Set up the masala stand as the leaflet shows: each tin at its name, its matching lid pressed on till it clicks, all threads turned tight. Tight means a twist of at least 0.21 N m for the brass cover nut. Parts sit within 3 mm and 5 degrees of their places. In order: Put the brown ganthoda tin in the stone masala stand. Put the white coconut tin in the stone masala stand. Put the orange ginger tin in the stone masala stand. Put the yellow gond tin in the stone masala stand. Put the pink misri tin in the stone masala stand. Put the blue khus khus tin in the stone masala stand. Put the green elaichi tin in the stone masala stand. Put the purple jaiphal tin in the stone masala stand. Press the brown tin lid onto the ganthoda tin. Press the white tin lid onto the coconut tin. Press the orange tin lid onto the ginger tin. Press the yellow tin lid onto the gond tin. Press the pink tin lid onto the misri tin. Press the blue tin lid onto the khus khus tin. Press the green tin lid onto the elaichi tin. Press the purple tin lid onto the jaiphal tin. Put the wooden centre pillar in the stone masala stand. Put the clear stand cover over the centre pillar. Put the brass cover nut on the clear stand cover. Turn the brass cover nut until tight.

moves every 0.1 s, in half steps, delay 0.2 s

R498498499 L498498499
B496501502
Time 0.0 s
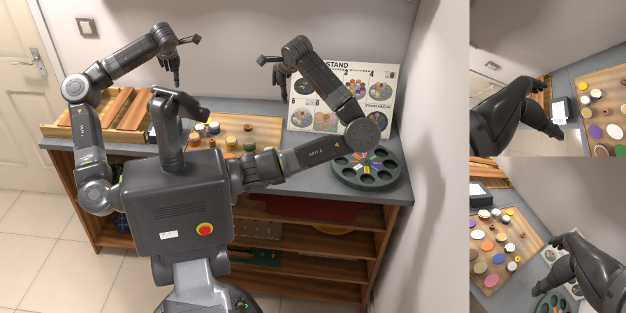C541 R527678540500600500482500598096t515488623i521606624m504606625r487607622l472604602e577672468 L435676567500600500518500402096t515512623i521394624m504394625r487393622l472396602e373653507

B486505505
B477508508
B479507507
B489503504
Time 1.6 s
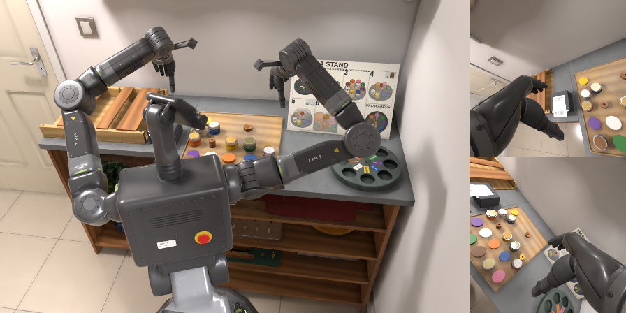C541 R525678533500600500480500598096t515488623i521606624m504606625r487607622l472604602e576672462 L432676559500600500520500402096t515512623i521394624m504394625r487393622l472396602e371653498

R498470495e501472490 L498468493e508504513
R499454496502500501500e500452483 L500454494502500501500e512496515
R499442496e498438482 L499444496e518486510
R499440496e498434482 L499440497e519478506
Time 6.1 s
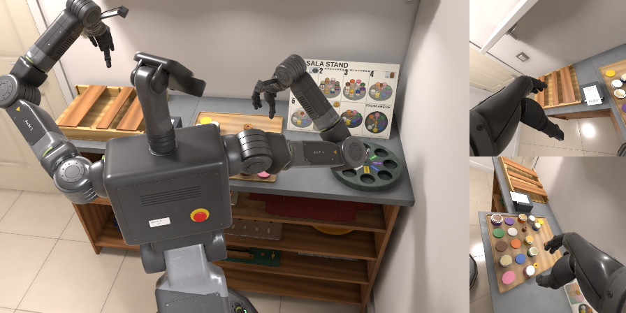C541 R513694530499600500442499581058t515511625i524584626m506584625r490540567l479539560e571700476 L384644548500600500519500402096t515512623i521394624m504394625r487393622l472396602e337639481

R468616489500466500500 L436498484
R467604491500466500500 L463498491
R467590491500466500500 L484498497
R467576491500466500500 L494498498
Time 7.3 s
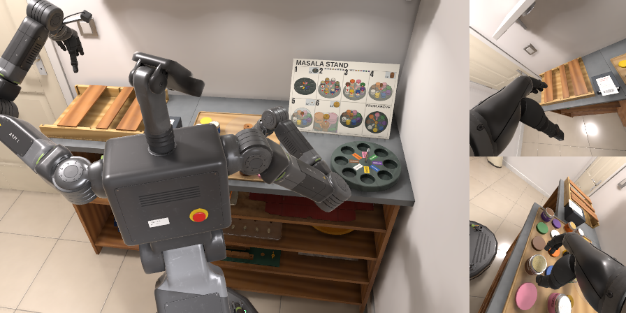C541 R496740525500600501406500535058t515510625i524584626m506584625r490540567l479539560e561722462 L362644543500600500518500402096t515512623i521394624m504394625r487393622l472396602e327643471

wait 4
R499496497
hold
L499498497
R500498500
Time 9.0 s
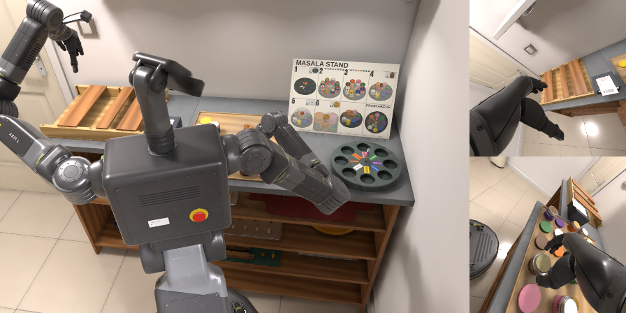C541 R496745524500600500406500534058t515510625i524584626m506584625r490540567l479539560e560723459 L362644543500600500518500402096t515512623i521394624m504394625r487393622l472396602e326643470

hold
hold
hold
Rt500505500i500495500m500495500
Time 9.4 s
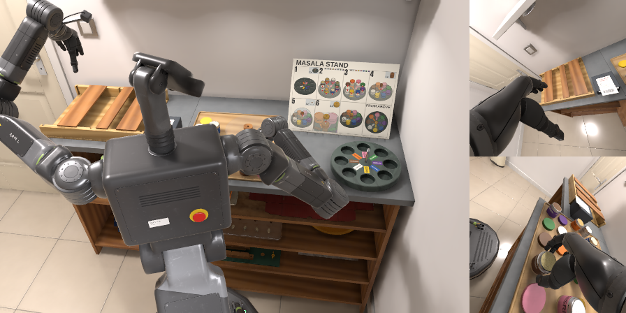C541 R496749524500600500406500534058t515510625i524584626m506584625r490540567l479539560e559725457 L362644543500600500518500402096t515512623i521394624m504394625r487393622l472396602e327643470

Ri500490500
Ri500495500m500495500
Rt500504500i500495500m500495500
Rt500504500
Rt500505499i500496499r500500499
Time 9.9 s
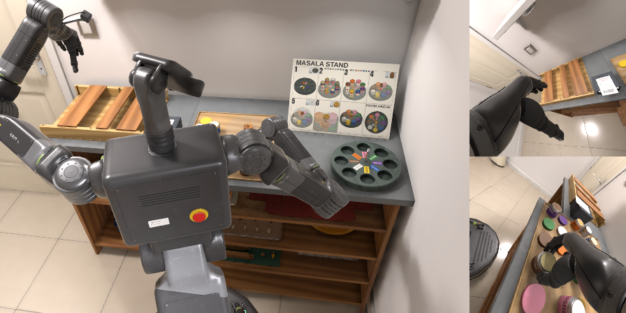C541 R496749524500600500406500534047t515515625i524577626m506577625r490540567l479539560e559725458 L362644543500600500518500402096t515512623i521394624m504394625r487393622l472396602e327643470

Rt501520496i499490498m500492498r500500497l500500498
Rt502532492i498484497m499486496
R500494500t502528493i498486497m499487496r500500497l500500497
R499488497t502525494i498485497r500500497
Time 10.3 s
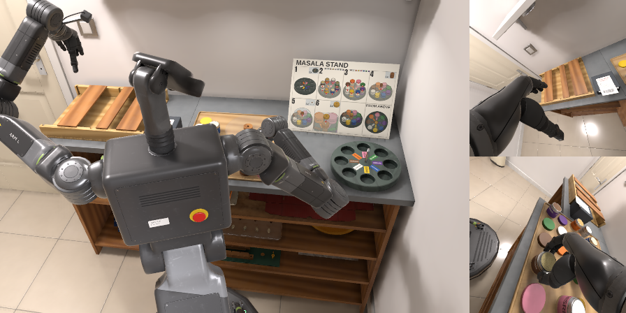C541 R496749524500600500406500534043t515517624i524575625m506576625r490540565l479539558e559725458 L362644543500600500518500402096t515512623i521394624m504394625r487393622l472396602e327643470

R504472499t502521496i499487498m500489497r500500497l501500498
R515450501500504500500t501517497i499489498m501491498r500500497l501501498
R541430504500510500500t501514498i499491499m501493499r500500497l501501498
R575422504500518500500t501511498i499493499m500494499l500500498e528470486
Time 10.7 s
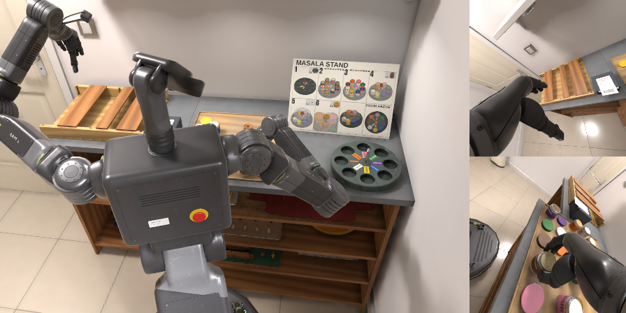C541 R496746524500600500406500534043t515517624i524575626m506575625r491540561l479539556e559724458 L362644543500600500518500402096t515512623i521394624m504394625r487393622l472396602e327643470

R610432506500526500500t501509499i499494499m500495499r500501497l500500498e525474464
R637454507500534500500t501508499m500496499l500500498e516486448
R654476508500538500500t500508499i499495499r499501499l500501499e509494444
R661490511500540500500r499502499e502500450
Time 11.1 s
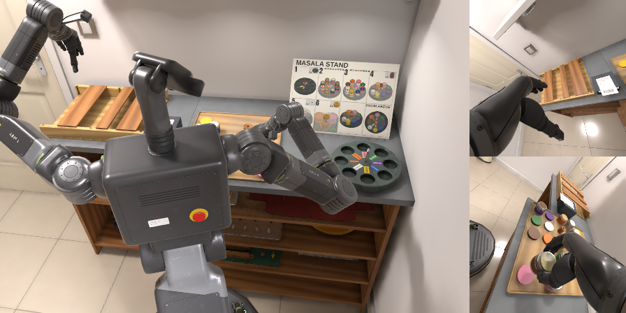C541 R512733526500600501411500546044t515516624i524575626m506575625r491541558l479540553e564719456 L362644543500600500518500402096t515512623i521394624m504394625r487393622l472396602e327643470

R663496512498540499500t501511499i499494499l500501499e500498462
R663500512499540497500t501512498m500495498
R659500510499538497500t501513498i499493499r500501499l500501499 L497500501
R657500510499538497500m500495499
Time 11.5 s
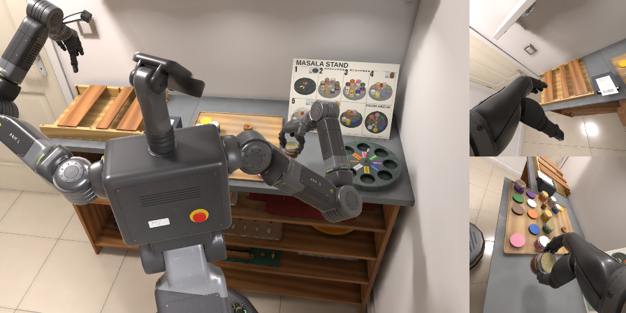C541 R546731528499600501428499570044t515516624i524575625m506575625r490542557l478541551e565718445 L363644542500600500518500402096t515512623i521394624m504394625r487393622l472396602e327643470

R653500510499538497500t501513498m500494499
R638504509499534497500t501514498i499492499
R614508507501528498500
R585514506501522498500t501513498
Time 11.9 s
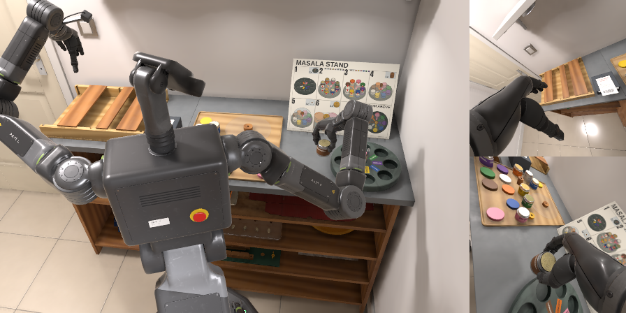C541 R571731530500600500445499583044t515516624i524575625m506575625r490543556l478542551e567716445 L363644543500600500518500402096t515512623i521394624m504394625r487393622l472396602e326643470

R554514504501514498500
R531510502499508497500i500493499m500495499
Rt501512499
R502500501
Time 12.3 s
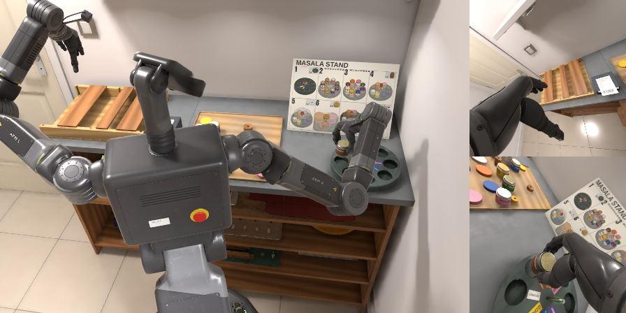C541 R587733531500600501456499590044t515516624i524575626m506575625r490543556l478542551e568714447 L363644543500600500518500402096t515512623i521394624m504394625r487393622l472396602e326643470

Rt501511499
Ri499494499
Rt500510499m500496499
Rt500509499i499495499
R498498499500502500500
Rt501509499
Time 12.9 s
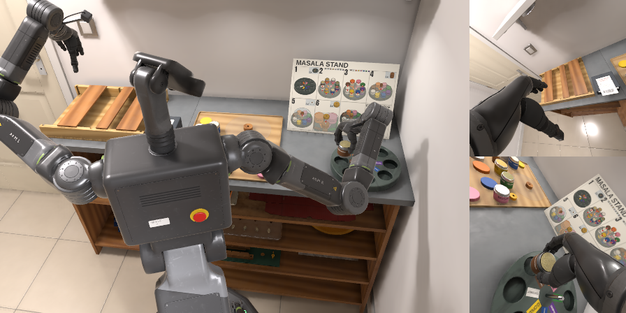C541 R588734531500600500456500590044t515516625i524575626m506575625r490543556l478542551e568713447 L363644543500600500518500402096t515512623i521394624m504394625r487393622l472396602e326643470

hold
Rt501510498
Ri499494499
Rt501511499
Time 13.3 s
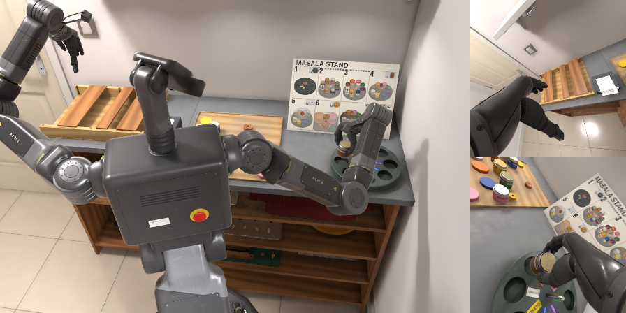C541 R588734531500600500457500590044t515516625i524575625m506575625r490543556l478542551e568713447 L363644543500600500518500402096t515512623i521394624m504394625r487393622l472396602e326643470

Rt501513498i499493499m500494498
Rt501514498i499492499
hold
Ri499493499
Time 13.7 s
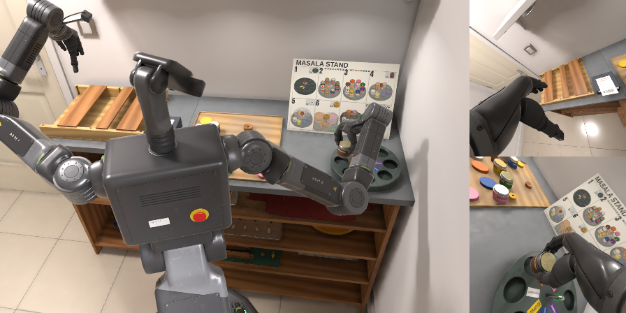C541 R588734531500600500457500590044t515516624i524575625m506575625r490543556l478542551e568713447 L363644543500600500518500402096t515512623i521394624m504394625r487393622l472396602e326643470

Rt501513498m500495499
R497496501
hold
Rt501512499
hold
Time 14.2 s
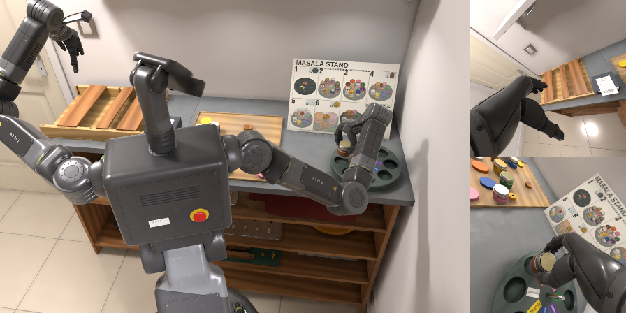C541 R588734531500600500457500590044t515516624i524575626m506575625r490543556l478542551e568713447 L363644543500600500518500402096t515512623i521394624m504394625r487393622l472396602e326643470

hold
R494502500t501511498i499494499
R491510501m500496499
R491524501t500510498
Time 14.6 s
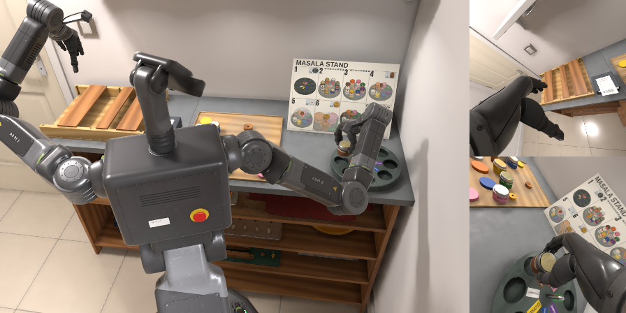C541 R588734531500600500457500590044t515516625i524575626m506575625r490543556l478542551e568713447 L363644543500600500518500402096t515512623i521394624m504394625r487393622l472396602e326643470

R495532502t500511499
R497534501t500513499i499493499m500495499
R497528501t501514498
R496524499
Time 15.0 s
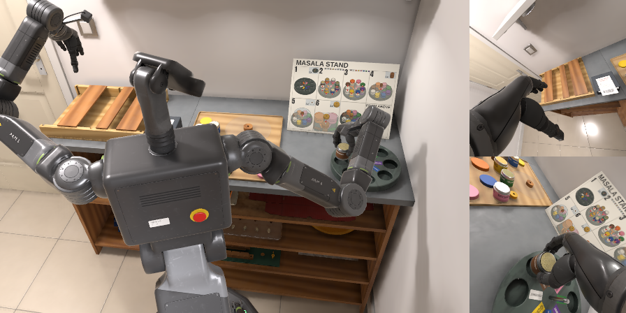C541 R587738531500600500457500590044t515516624i524575626m506575625r490543556l478542551e567715446 L363644543500600500518500402096t515512623i521394624m504394625r487393622l472396602e326643470

R496522499t501512498
R498520499t501511499
R499516502t501510499i499494499m500495499
R499510502
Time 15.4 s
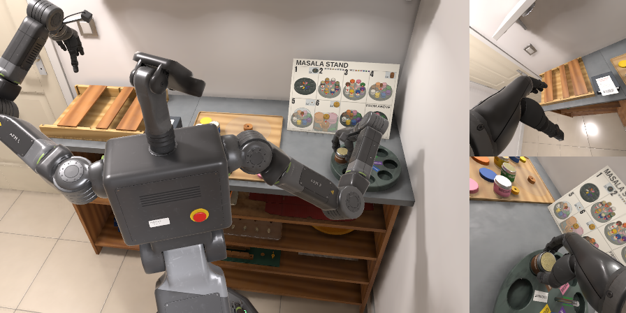C541 R586744531500600500457500590044t515516624i524575626m506575625r490543556l478542551e566717446 L363644543500600500518500402096t515512623i521394624m504394625r487393622l472396602e326643470

R498506499m500496499
hold
hold
hold
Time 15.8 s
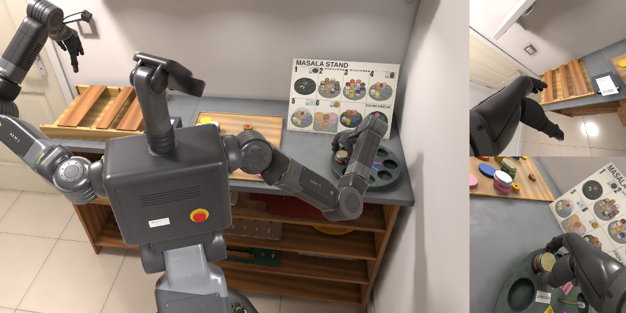C541 R587747532500600500457500590044t515516625i524575626m506575625r490543556l478542551e565718446 L363644543500600500518500402096t515512623i521394624m504394625r487393622l472396602e327643470

R498500499t500508499i500496499m500497499
Rt500503500i500499500m500499500
Rt500499500i500501500m500501500
Rt500499500i500501500m500501500
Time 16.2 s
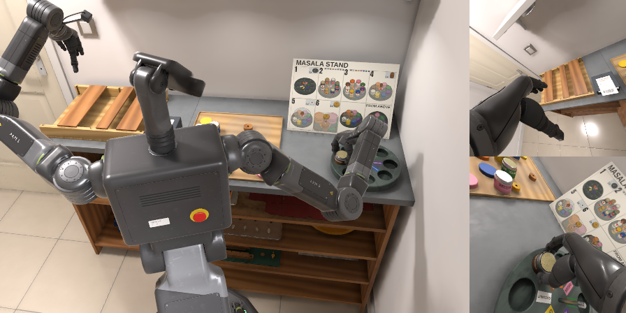C541 R587747531500600500457500590044t515516625i524575625m506575625r490543556l478542551e565718446 L363644543500600500518500402096t515512623i521394624m504394625r487393622l472396602e326643470

R498490499t500498500i500502500m500502500
R496480501t500498500i500502500m500502500
R493460502t500495500i500506500m500506500r500499501l500499501
R483448507500498500500i500507500m500506500r500500503l500500503
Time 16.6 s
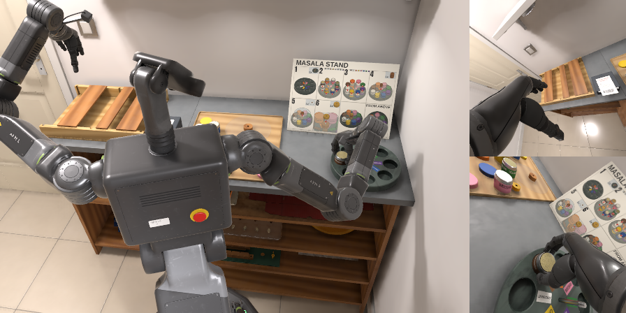C541 R587746531500600500457500590049t515514625i524577626m506577625r490543556l478542551e565718446 L363644543500600500518500402096t515512623i521394624m504394625r487393622l472396602e327643470

R454450518500496500500r500499504l500499504
R419466532500492500500t500499500r500497504l501497504
R381482546500488500500r500497504l501498505
R356492556500486500500r500498504
